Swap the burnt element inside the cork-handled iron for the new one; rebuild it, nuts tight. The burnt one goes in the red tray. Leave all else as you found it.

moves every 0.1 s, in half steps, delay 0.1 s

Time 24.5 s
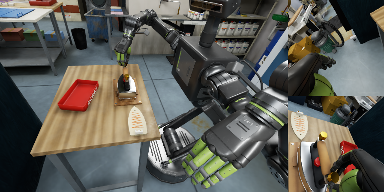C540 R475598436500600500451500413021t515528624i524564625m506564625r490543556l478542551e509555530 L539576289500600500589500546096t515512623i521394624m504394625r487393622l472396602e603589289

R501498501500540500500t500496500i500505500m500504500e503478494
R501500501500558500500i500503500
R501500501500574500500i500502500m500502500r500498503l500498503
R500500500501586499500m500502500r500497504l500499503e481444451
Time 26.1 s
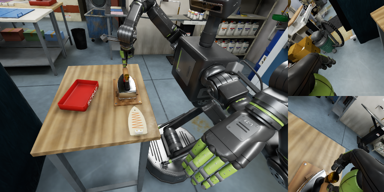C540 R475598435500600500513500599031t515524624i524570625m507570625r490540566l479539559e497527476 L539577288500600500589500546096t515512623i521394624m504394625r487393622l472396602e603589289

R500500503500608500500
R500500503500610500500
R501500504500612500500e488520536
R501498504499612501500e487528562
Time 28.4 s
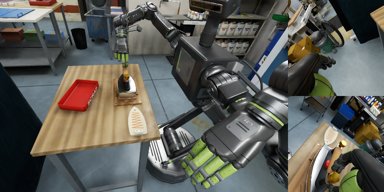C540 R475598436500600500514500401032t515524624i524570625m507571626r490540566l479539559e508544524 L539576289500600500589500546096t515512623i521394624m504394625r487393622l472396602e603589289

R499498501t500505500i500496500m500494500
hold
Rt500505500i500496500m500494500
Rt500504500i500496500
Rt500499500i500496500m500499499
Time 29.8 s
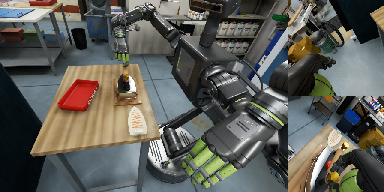C540 R475598436500600500534500406019t516530624i524564625m506564626r490540560l479540554e502546519 L539576289500600500589500546096t515512623i521394624m504394625r487393622l472396602e603589289

R499500501500390500500t500511497r500501498l500501498
R500500503500386500500t499512496i499495498l500501498
R500500503500384500500t499514496i499494498m500492497r500501498
R500500503500384500500t500516495i499493498m500491497r499501499l500501499e462498410
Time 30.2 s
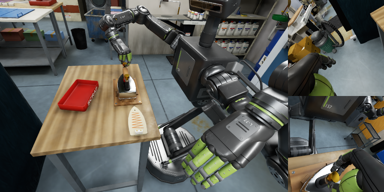C540 R475598436500600500592500461019t516530624i523564625m506563625r490541557l478541552e490549502 L539577288500600500589500546096t515512623i521394624m504394625r487393622l472396602e603589289

R501498501500382500500r499501499e474488414
R501498501501382501500r499502499e494458417
R501498501501384501500t499516495e516428421
R501498501501384501500e530422432
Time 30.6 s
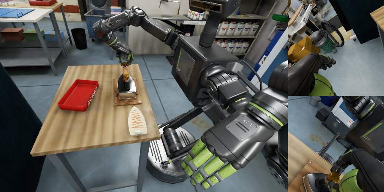C540 R475598436500600500589500546018t516530624i523564625m506563626r490543556l478542551e488541484 L539577289500600500589500546096t515512623i521394624m504394625r487393622l472396602e603589289

R501498501500384500500e535432450
R500498503500384500500e534446474
R500498503499384501500e537450494
R501498504499384501500e531462516
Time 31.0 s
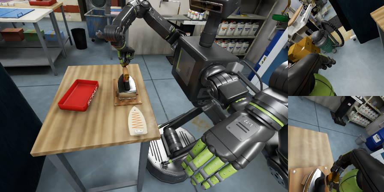C540 R475598436500600501523499597018t515530624i523564625m506563626r490543556l478542551e496529478 L539577288500600500589500546096t515512623i521394624m504394625r487393622l472396602e603589289

R501498504500384500500
R500498503500384500500
R500498503499384499500e517502575
R500498503499384499500
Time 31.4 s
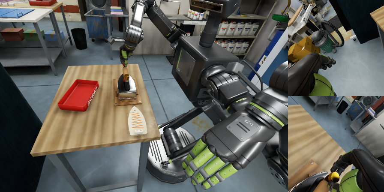C540 R475598436500600500441500580018t515530624i523563625m506563626r490543556l478542551e499527490 L539577288500600500589500546096t515512623i521394624m504394625r487393622l472396602e603589289

R501498501500384500500
R500498503499386501500
R500498503497388500500
R500498503500390500500t498514496i499495498m501492497
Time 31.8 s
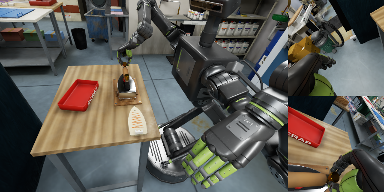C540 R475598436500600500400500507018t515530624i523563625m506563626r490543556l478542551e503537514 L539576289500600500589500546096t515512623i521394624m504394625r487393622l472396602e603589289

R500498503500396500500t498516495i499493498m500491496
R500498503500406500500
R500498503499412499500m500491496
R499498504499422499500t499516495e515538531
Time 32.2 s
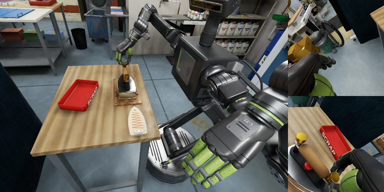C540 R475598436500600501423501437018t514530624i523563625m506563626r490543556l478542551e508551528 L539577289500600500589500546096t515512623i521394624m504394625r487393622l472396602e603589289

R497498503497436500500
R499498501499462499500
R499498501499486499500
Rt499514496i499495498
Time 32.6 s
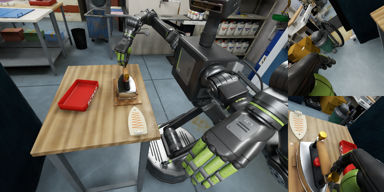C540 R475598436499600501453500412019t514530624i523563625m507564626r490543556l478542551e509555530 L539576289500600500589500546096t515512623i521394624m504394625r487393622l472396602e603589289

Rt499512497i499496499m500493498
Rt499509497i499497499m500494498
R499498501501502499500t500504499i500499500m500497499
R499498501501504499500t500499500i500501500m500501500
R500498503500516500500t500498500i500503500m500503500
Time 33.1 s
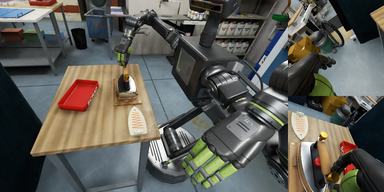C540 R475598436500600501452500412020t514529624i524564625m507564626r490543556l478542551e509555530 L539576289500600500589500546096t515512623i521394624m504394625r487393622l472396602e603589289

R500498503500530500500t500496500i500505500m500505500
R501498501500548500500t500495500i500506500m500506499r500499504l501498502
R501500501500564500500t500496500i500503500m500504499l501497503e497462480
R500500500500580500500r500498506l500498505
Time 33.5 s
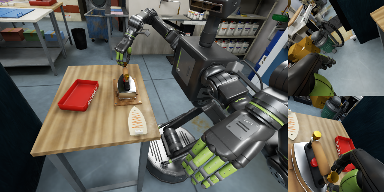C540 R475598436500600501430500429031t514524624i523570625m507570625r490542558l479540552e509550528 L539576289500600500589500546096t515512623i521394624m504394625r487393622l472396602e603589289

R500498500500592500500t501500500r500500504
R500500500499598499500r500501503e473434424
R500500500499606499500r500500502l501500502
R499498499500612500500r500500502
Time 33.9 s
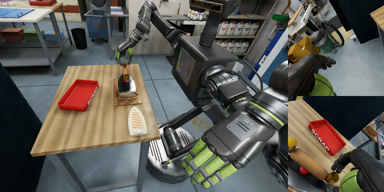C540 R475598436500600500401500490032t515523624i523570625m507571625r490542563l478539557e503537513 L539577289500600500589500546096t515512623i521394624m504394625r487393622l472396602e603589289

R499498499501612499500l501500502e474444383
R499500501501612499500r500499501
R500500503500612500500r500499501l500500501
R500500503501612499500l500500501e491478411
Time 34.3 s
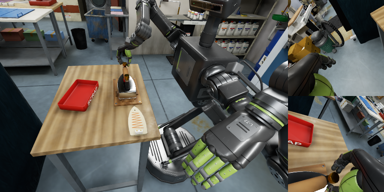C540 R475598436500600500426500567032t515523624i523570625m507571625r490541565l479539559e498528490 L539577288500600500589500546096t515512623i521394624m504394625r487393622l472396602e603589289

R500500503501612499500r500499501e503472417
R499498501500610500500
R499498501500610500500e491506455
R500500503500610500500
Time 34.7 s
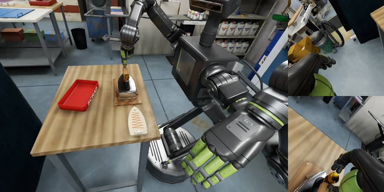C540 R475598436500600500500500600032t515523624i523570625m507571625r490540566l478539560e498526476 L539577288500600500589500546096t515512623i521394624m504394625r487393622l472396602e603589289

R500500503500610500500
R501500504500610500500
R501500504500610500500
R500500503500612500500e489518543
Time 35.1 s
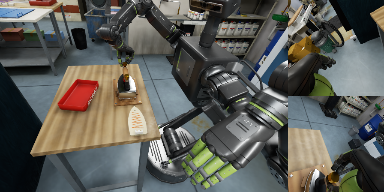C540 R475598436500600501574499567032t515523624i523570625m507571625r490540566l478539560e495529477 L539577289500600500589500546096t515512623i521394624m504394625r487393622l472396602e603589289

R500500503500610500500e486534570
R501500504500610500500e490542591
R503500506500610500500e503542600
R503498503500610500500e517538606
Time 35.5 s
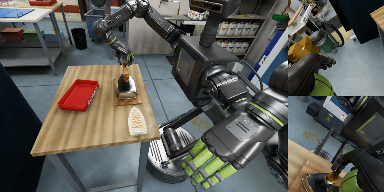C540 R475598436500600501599500490032t515523624i523570625m507571625r490540566l478539560e493537495 L539577289500600500589500546096t515512623i521394624m504394625r487393622l472396602e603589289

R503496503499610501500e531528603
R503496503499610501500e544520598
R503498503500612500500e552516592
R503498503500598500500e549516576
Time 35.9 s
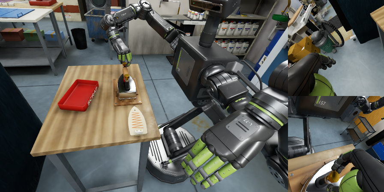C540 R475598436500600501560500420032t515523624i523570625m507571625r490540566l478539560e502542516 L539577289500600500589500546096t515512623i521394624m504394625r487393622l472396602e603589289

R501498501499576501500e539514554
R501498501499548501500
R500498500500520500500
R500500500500504500500
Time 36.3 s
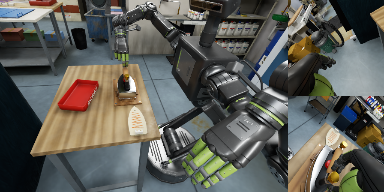C540 R475598436500600500514500401032t515523624i523570625m507571625r490540566l478539560e508543523 L539576289500600500589500546096t515512623i521394624m504394625r487393622l472396602e603589289

hold
hold
Rt500505500i500496500m500496500
hold
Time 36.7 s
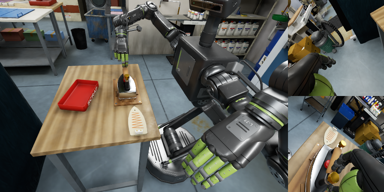C540 R475598436500600500514500401030t515525624i523569625m507570625r490540566l478539560e508544523 L539577289500600500589500546096t515512623i521394624m504394625r487393622l472396602e603589289

R500498503t500505500i500496500m500496500
Rt500504500i500496500m500496500
Rt500499500i500496500m500496500
Rt500501499i500501500m499500500
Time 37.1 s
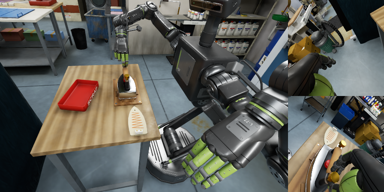C540 R475598436500600500514500401022t515527624i524564625m507565625r490540566l478539560e508544523 L539577289500600500589500546096t515512623i521394624m504394625r487393622l472396602e603589289

Rt500508498i500498499m499498499r500500499l500500499
Rt501514496i499495498m499495498r500500497l501500497
Rt501517495i499493498m500493497
Rr500500497l501501497
Ri499493498r500500497l501501497
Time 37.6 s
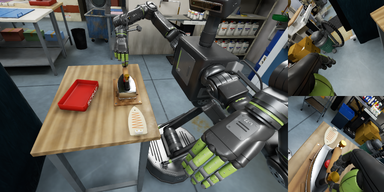C540 R475598436500600500514500401019t515530624i524564625m506564624r490540563l479539556e508544523 L539576289500600500589500546096t515512623i521394624m504394625r487393622l472396602e603589289

R500498500500498500500r500500497
R500498500500484500500r500500497l500500498
R499498501500464500500r500501497l500500498
R499500501500436500500
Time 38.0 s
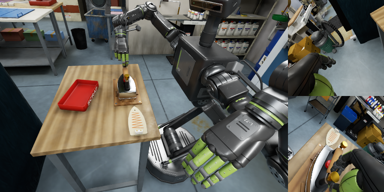C540 R475598436500600500527500404019t515531624i524564625m506564624r490540559l479540553e505545522 L539576289500600500589500546096t515512623i521394624m504394625r487393622l472396602e603589289

R499500501500408500500r500501498l500501498
R499498501500390500500
R500498500500384500500
R501500501500384500500r500501499l500501499
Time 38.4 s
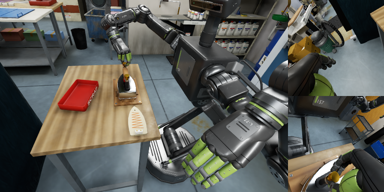C540 R475598436500600500586500450019t516531624i524564625m506564624r490541557l478541552e493548507 L539577289500600500589500546096t515512623i521394624m504394625r487393622l472396602e603589289

R501498501500384500500
R501498501501384501500e472492414
R501498501501384501500r499501499e493460415
R501498501501382501500e516428418
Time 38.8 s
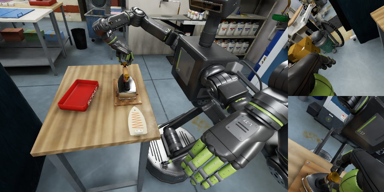C540 R475598436500600500594500533019t516531624i524564625m506564624r490542556l478542551e487546489 L539577288500600500589500546096t515512623i521394624m504394625r487393622l472396602e603589289

R503498503501384501500e530420429
R503498503501386501500e535430450
R501498504500384500500e532446473
R501498504499382501500e537448491
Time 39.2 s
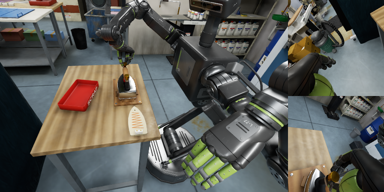C540 R475598436501600500535499594019t516531624i524564625m506564624r490542556l478542551e493531478 L539577288500600500589500546096t515512623i521394624m504394625r487393622l472396602e603589289

R501498504499384501500
R501498504499384501500e523480536
R500498506500384500500
R500498503500384500500
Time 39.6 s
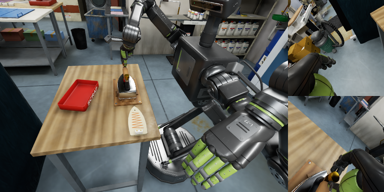C540 R475598436500600500451500587019t516530624i524564625m506564624r490542556l478542551e499526485 L539577288500600500589500546096t515512623i521394624m504394625r487393622l472396602e603589289

R500498503499384501500e517514589
R500498503499386501500
R500498503500384500500
R500498503500386500500
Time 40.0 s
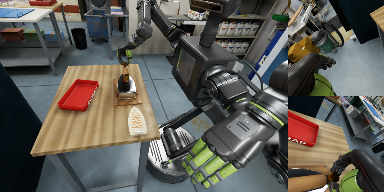C540 R475598436500600500402500519019t516531624i524564625m506564624r490542556l478542551e502533507 L539576289500600500589500546096t515512623i521394624m504394625r487393622l472396602e603589289

R500498503500390500500
R500498503500396500500
R500498503499404499500
R499498501499410499500t499515495m500494498r500501500
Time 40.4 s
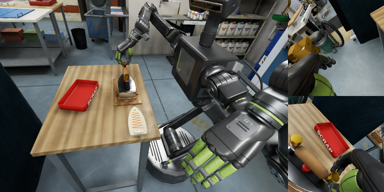C540 R475598436500600501417501445019t516531624i524564625m506564624r490542556l478542551e508548526 L539576289500600500589500546096t515512623i521394624m504394625r487393622l472396602e603589289

R499498501497420500500e515538531
R499498501499434501500
R499498501499460501500
R499498501500484500500
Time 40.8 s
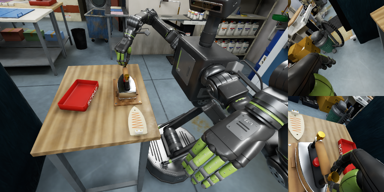C540 R475598436500600500451500413019t515531624i524564625m506564625r490543556l478542551e509555530 L539576289500600500589500546096t515512623i521394624m504394625r487393622l472396602e603589289

hold
hold
R499498501500502500500t500510498i499495499m500496499
R499498501500506500500t500502500i500499500m500499500
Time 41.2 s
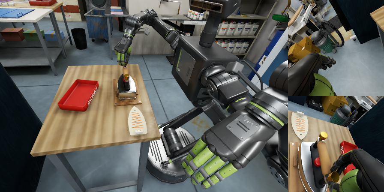C540 R475598436500600500452500412019t515530624i524564625m506565625r490543556l478542551e509555530 L539576289500600500589500546096t515512623i521394624m504394625r487393622l472396602e603589289

R499498501500518500500t500499500i500502500m500501500
R499500501500532500500t500497500i500504500m500504500
R501500501500552500500t500497500i500504500m500504500
R501500501501568499500i500502500e494462477
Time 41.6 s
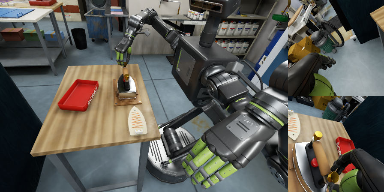C540 R475598436500600500433500426026t515527624i524568625m506568625r490543556l478542551e509552529 L539576289500600500589500546096t515512623i521394624m504394625r487393622l472396602e603589289

R500498500501582499500t500497500i500501500r500499502l500499501
R500498500500592500500i500501500m500501500r500498506l501498505
R500498500499600501500t500498500i500502500r500499504l500499504e473428418
R500500500500608500500m500501500r500497504l500499503
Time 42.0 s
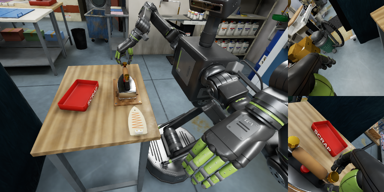C540 R475598436500600500401500484030t515524624i524569625m506570625r490541561l478540555e505540517 L539576289500600500589500546096t515512623i521394624m504394625r487393622l472396602e603589289

R500500500500612500500t500499500r500498504l500500502
R499500501500610500500e475450387
R499500501501612499500l501500502
R499498501501612499500r500501502e484476401
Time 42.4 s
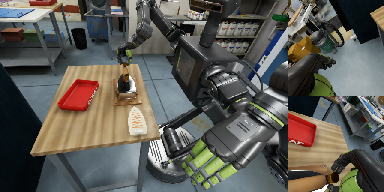C540 R475597436499600500422499562032t515524624i524570625m506570625r490539564l478540557e499529494 L539577288500600500589500546096t515512623i521394624m504394625r487393622l472396602e603589289

R500500503501612499500l500500502e498472410
R500500503500610500500l500500502e503478422
R499498501499612501500
R500500503500610500500
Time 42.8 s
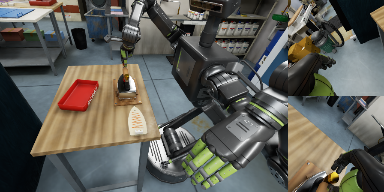C540 R475597436500600500494500600032t515524624i524570625m506570625r490540566l478540559e498525478 L539577288500600500589500546096t515512623i521394624m504394625r487393622l472396602e603589289

R499500504500610500500e487512473
R500500503500610500500l501499500
R500500503500610500500
R500500503500610500500
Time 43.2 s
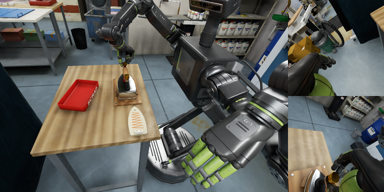C540 R475598436500600501570499571032t515524624i524570625m506570625r490540566l479539559e495528476 L539577289500600500589500546096t515512623i521394624m504394625r487393622l472396602e603589289

R501500504499610501500e488524550
R501498504499610501500e484540579
R501498504500610500500e492544595
R501500504500612500500e506540600
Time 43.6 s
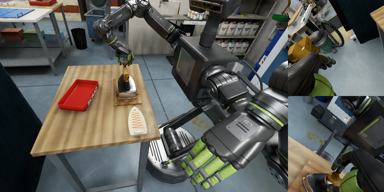C540 R475598436500600501600500497032t515524624i524570625m506570625r490540566l479539559e493536491 L539576289500600500589500546096t515512623i521394624m504394625r487393622l472396602e603589289

R503500503500612500500e522532601
R504498501499610501500e536524601
R504496501499610501500e544522598
R503498503499610501500e551520591
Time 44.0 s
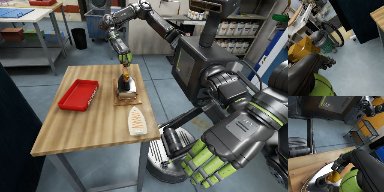C540 R475598436500600501565501424032t515524624i524570625m506570625r490540566l479539559e500541512 L539576289500600500589500546096t515512623i521394624m504394625r487393622l472396602e603589289

R503498503499594501500e548514571
R503498503499570499500e536514549
R501498501499544499500
R500498500
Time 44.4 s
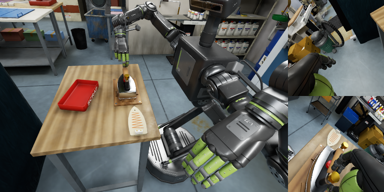C540 R475598436501600500515500401032t515524624i524570625m506570625r490540566l479539559e508544523 L539577289500600500589500546096t515512623i521394624m504394625r487393622l472396602e603590289

hold
hold
Rt500502500i500499500m500498500
Rt500505500i500496500m500495500
R500500503
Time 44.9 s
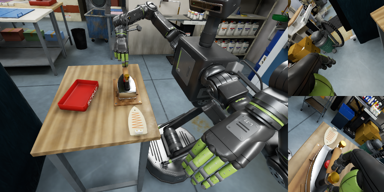C540 R475598436501600500514500401030t515525624i524570625m506569625r490540566l479539559e508544523 L539577289500600500589500546096t515512623i521394624m504394625r487393622l472396602e603589289

Rt500504500i500496500m500495500
Rt500504500i500496500m500496500
Rt500499500i500496500m500501500
Rt501503499i499500500m500498499
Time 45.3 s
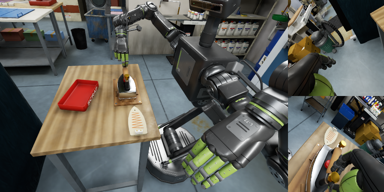C540 R475598436500600500514500401021t515528625i524564625m506565626r490540566l479539559e508544523 L539577289500600500589500546096t515512623i521394624m504394625r487393622l472396602e603589289

Rt501510497i499498499m500495498r500500498l500501498
Rt501512497i499497499m500493498r500500497l501500497
Ri500496499r500500497l501500497
R499498501500496500500r500500497l501500498
